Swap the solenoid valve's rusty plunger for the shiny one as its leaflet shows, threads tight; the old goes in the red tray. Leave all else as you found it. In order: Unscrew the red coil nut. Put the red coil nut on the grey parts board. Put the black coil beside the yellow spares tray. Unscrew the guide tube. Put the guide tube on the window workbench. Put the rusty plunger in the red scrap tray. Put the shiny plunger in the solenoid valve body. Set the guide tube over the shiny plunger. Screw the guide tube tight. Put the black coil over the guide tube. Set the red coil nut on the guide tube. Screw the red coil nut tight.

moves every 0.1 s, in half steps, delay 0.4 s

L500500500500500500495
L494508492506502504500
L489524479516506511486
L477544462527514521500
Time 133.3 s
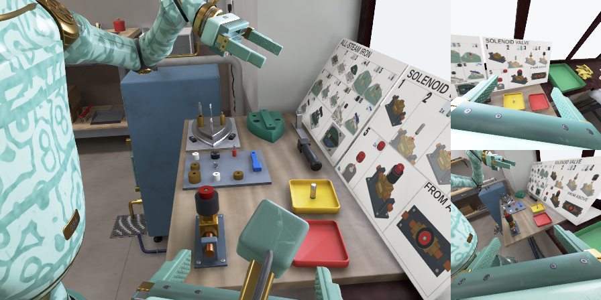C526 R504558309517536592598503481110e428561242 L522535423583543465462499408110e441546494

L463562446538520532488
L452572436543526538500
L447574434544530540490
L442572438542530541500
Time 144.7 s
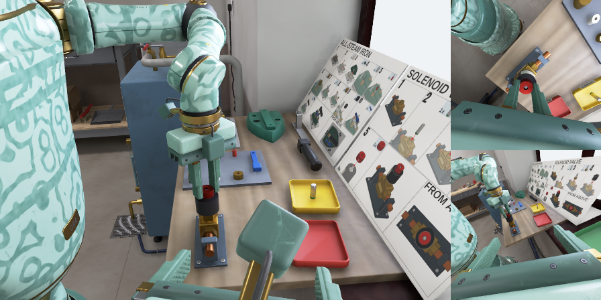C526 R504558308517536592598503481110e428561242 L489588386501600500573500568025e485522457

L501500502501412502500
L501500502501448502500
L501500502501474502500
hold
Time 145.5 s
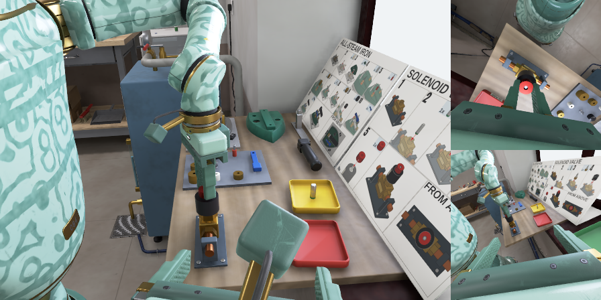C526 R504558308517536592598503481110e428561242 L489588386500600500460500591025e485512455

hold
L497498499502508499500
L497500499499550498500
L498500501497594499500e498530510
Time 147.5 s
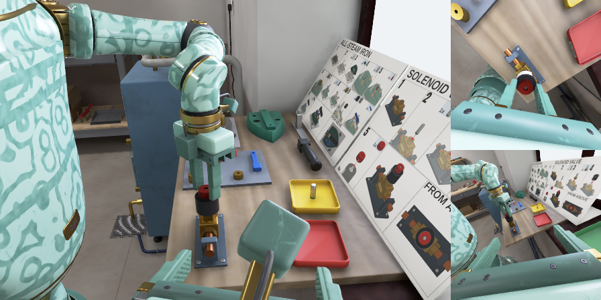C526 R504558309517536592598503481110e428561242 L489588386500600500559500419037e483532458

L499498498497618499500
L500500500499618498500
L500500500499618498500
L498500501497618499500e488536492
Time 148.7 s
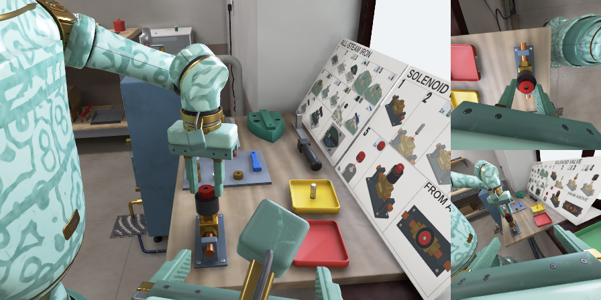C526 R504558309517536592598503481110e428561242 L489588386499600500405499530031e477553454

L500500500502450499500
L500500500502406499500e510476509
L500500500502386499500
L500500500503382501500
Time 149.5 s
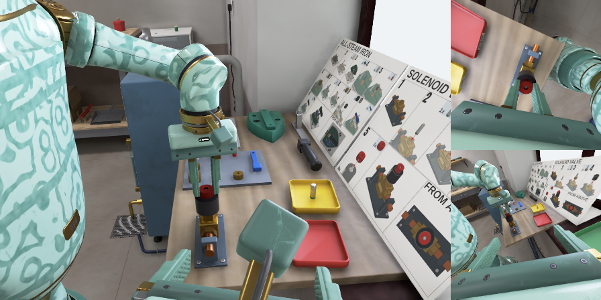C526 R504558309517536592598503481110e428561242 L489588386500600499405500469025e478549456

L501500502501380502500e508472503
L501500502501382502500
L503500501503380501500
L503500501503380501500
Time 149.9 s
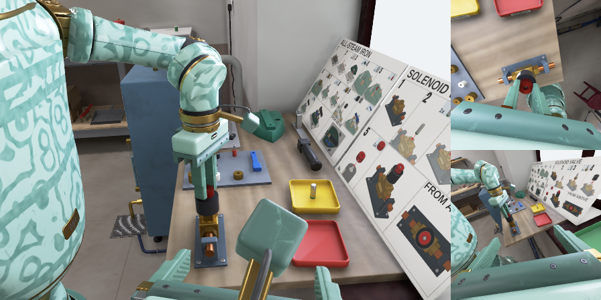C526 R504558309517536592598503481110e427561242 L489588386500600500465500406025e481542457

L501500502503380501500e506472499
L501500502502382504500
L501500502502380504500
L501500502503380503500
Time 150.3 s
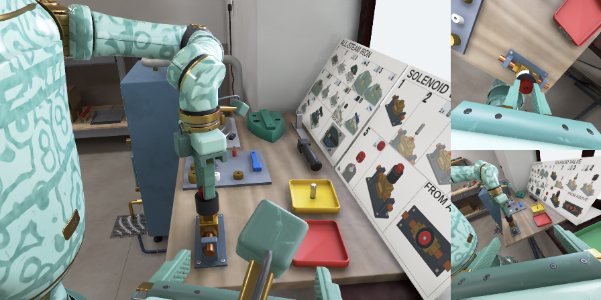C526 R504558309517536592598503481110e428561242 L489588386501600499551499414025e482535458

L501500502503382503500
L501500502503382501500e505474496
L501500502501382502500
L501500502501380502500
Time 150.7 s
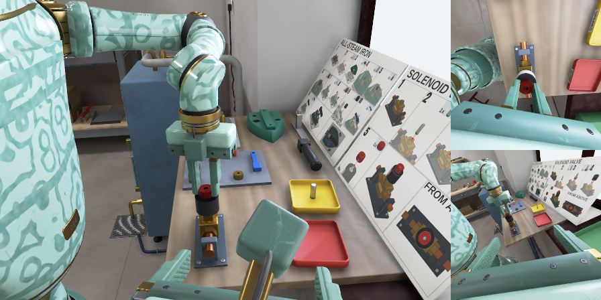C526 R504558309517536592598503481110e428561242 L489588386501600499599499486025e484528458

L501500502501382502500
L501500502501380502500
L501500502502382504500
L501500502502388504500e502476490
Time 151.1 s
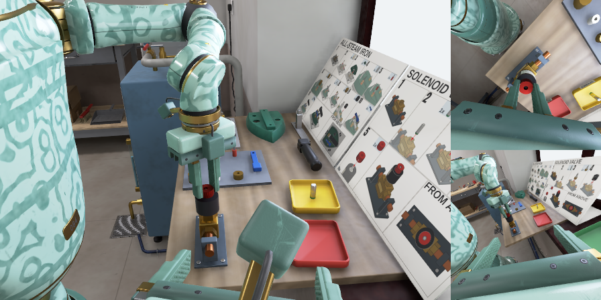C526 R504558309517536592598503481110e428561242 L489588386501600500574500568025e485522457

L501500502501416502500
L501500502502448499500
L501500502502474499500
hold
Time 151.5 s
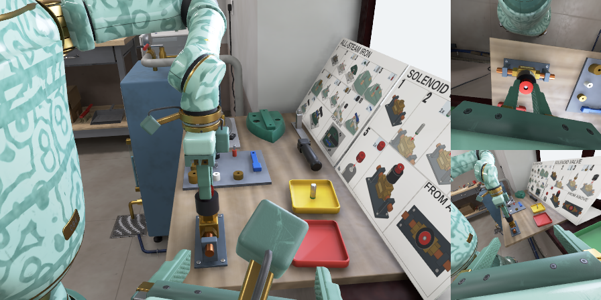C526 R504558309517536592598503481110e428561242 L489588386500600500493500600025e485515455

hold
L501500502500502500512
hold
hold
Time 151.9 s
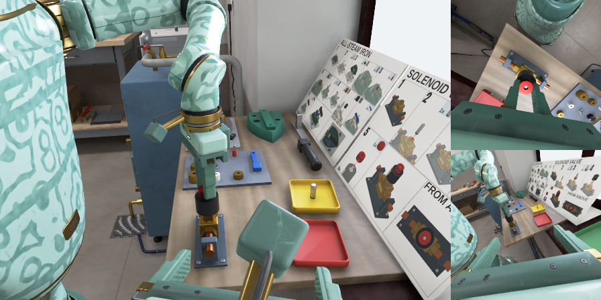C526 R504558309517536592598503481110e428561242 L489588386500600500459500591025e485512455

hold
L497498499502508499500
L497498499500550500500
L500500500500594500500
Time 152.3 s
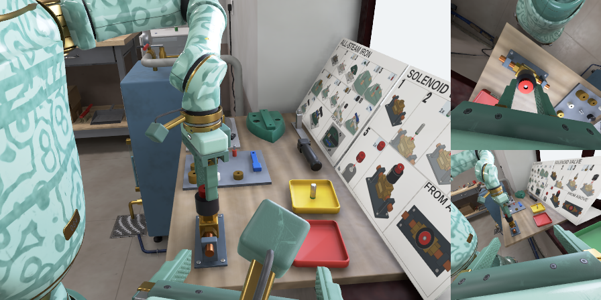C526 R504558309517536592598503481110e428561242 L489588386500600499460500592037e485512455

L500500500500616500500
L498500501500616500500e498536510
L498500501497618499500
L498500501497618499500
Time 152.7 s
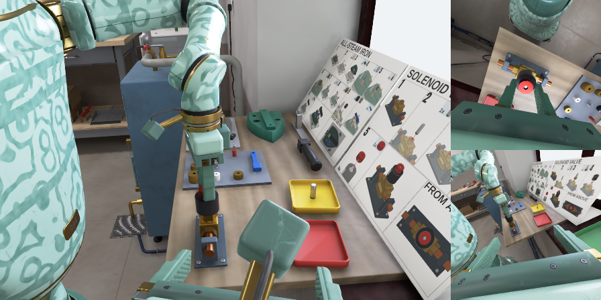C526 R504558308517536592598503481110e428561242 L489588386500600500485500599037e485513455

L500500500499618498500
L499500498499620498500
L500500500500618500500
L498500501500618500500e495534504
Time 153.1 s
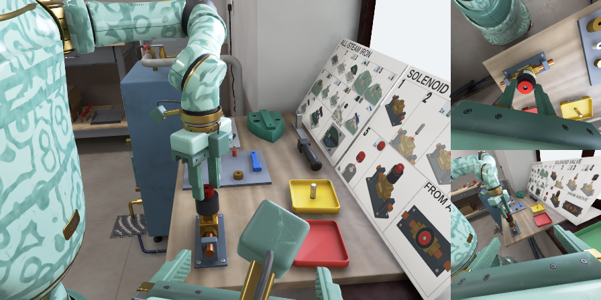C526 R504558309517536592598503481110e428561242 L489588386500600500566500575037e485520457

L498500501499618498500
L498500501499620498500
L500498500499618498500
L500498500497618499500
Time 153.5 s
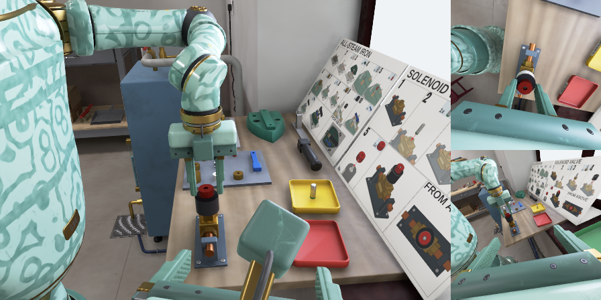C526 R504558309517536592598503481110e428561242 L489588386500600500600500495037e484525457

L500500500497616499500e491536500
L498500501499620498500
L497500499499618498500
L497500499500616500500e493532494
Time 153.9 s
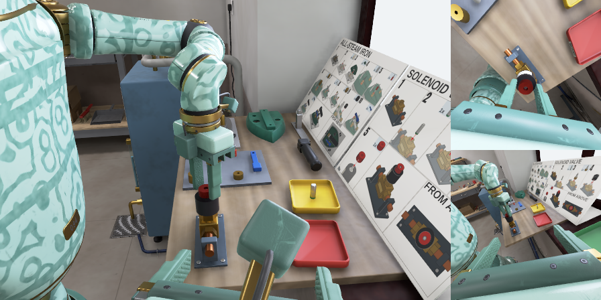C526 R504558309517536592598503481110e428561242 L489588386500600500559500419037e483532458

L500500500499618498500
L500500500497618499500
L498498501497620499500
L498500501499618498500e490536491
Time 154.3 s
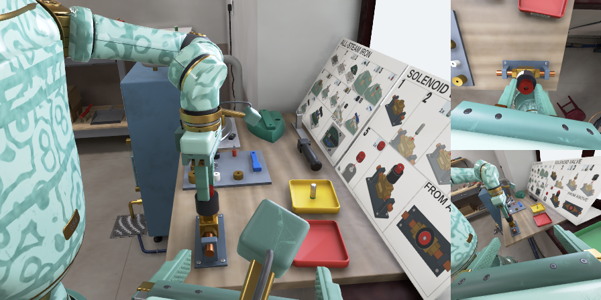C526 R504558309517536592598503481110e428561242 L489588386500600500474500404037e481539458

L500500500499616498500
L500500500500612500500
L498500501500586500500
L497500499500554500463e492520492
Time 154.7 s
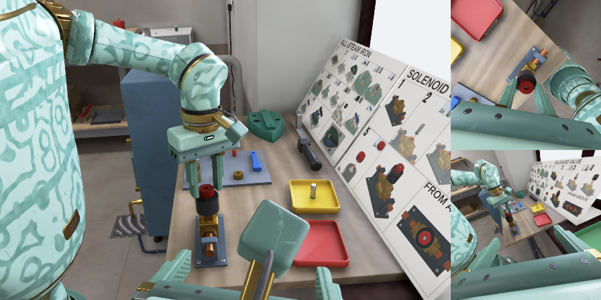C526 R504558309517536592598503481110e428561242 L489588386500600500409500460037e479546457

L500500500500526500500
L500500500
hold
L500500500500490500500
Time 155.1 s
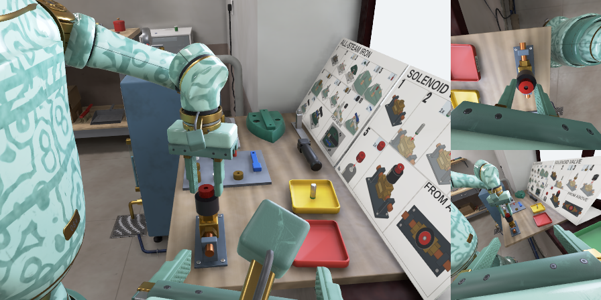C526 R504558309517536592598503481110e428561242 L489588386500600500403500526037e478552455

L500500500500450500500
L500500500500406500500
L500500500502384499500e511468510
L500500500503382501500
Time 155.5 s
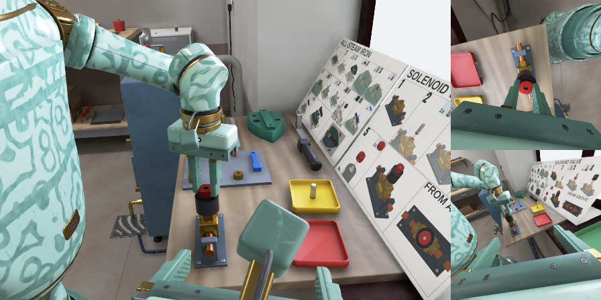C526 R504558309517536592598503481110e428561242 L489588386500600500407499536025e477554454

L500500500501382502500
L500500500503382501500e509468507
L500500500503382501500
L502500499503380501500
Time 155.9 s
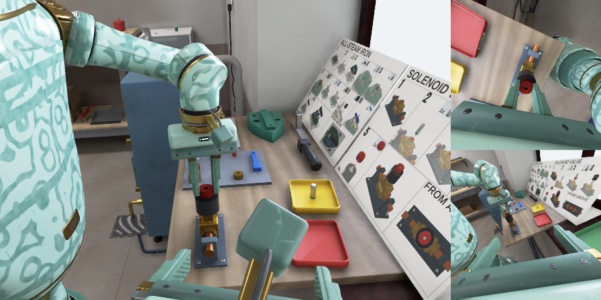C526 R504558309517536592598503481110e428561242 L489588386500600500405500468025e479549456

L503500501503380501500
L503500501503382501500e508472503
L503500501503382501500
L503500501503382501500
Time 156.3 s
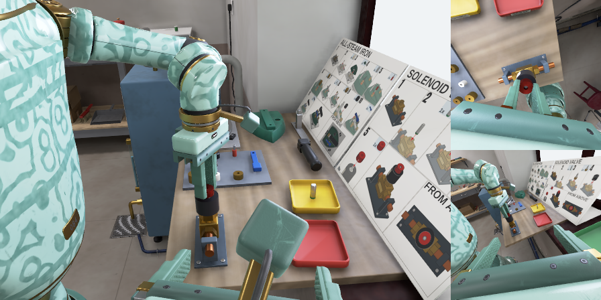C526 R504558309517536592598503481110e428561242 L489588386500600500454500411025e481541457

L501500502503382501500
L501500502503380501500e506472498
L501500502503380501500
L501500502503380503500
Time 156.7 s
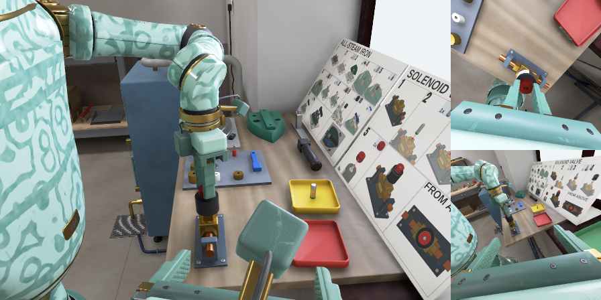C526 R504558309517536592598503481110e428561242 L488588386500600499551499414025e482535458

L501500502503382503500
L501500502503384503500
L501500502501382502500e503474497
L501500502501382502500
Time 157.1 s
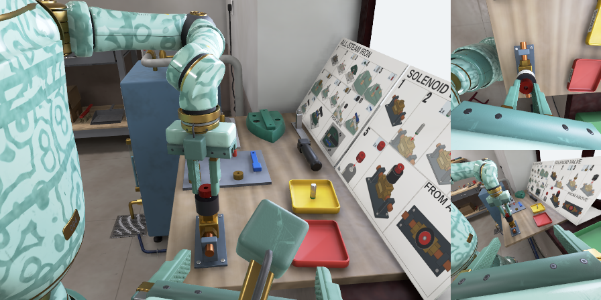C526 R504558309517536592598503481110e428561242 L489588386501600499599499486025e484528458

L501500502501382502500
L501500502501382502500
L499500503501382502500
L499500503501388502500e501476493
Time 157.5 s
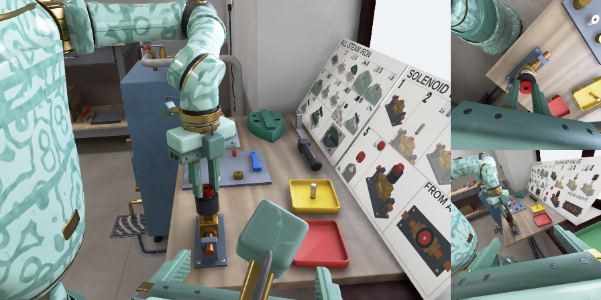C526 R504558308517536592598503481110e428561242 L489588386501600500573500568025e485521457

L501500502503414501500
L501500502501446502500
L501500502501474502500
hold
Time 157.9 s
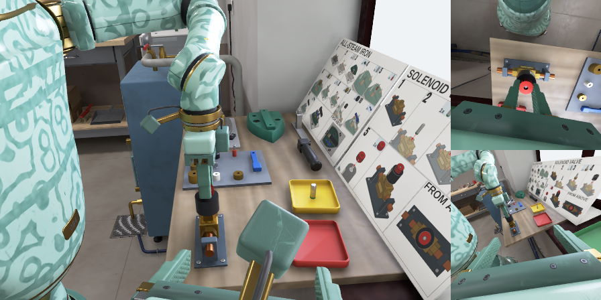C526 R504558308517536592598503481110e428561242 L489588386501600500494500600025e485514455

hold
L501500502502502499512
hold
hold
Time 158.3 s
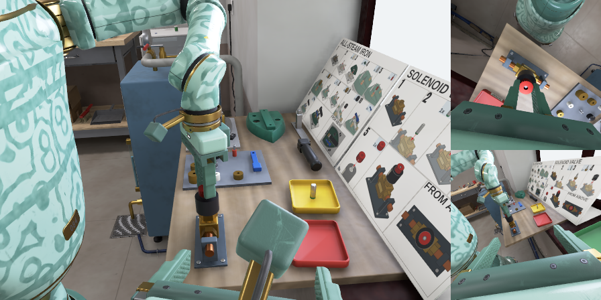C526 R504558308517536592598503481110e428561242 L489588386500600500460500591025e485511454

hold
L497500499500508500500
L497500499500546500500
L498498501498588501500
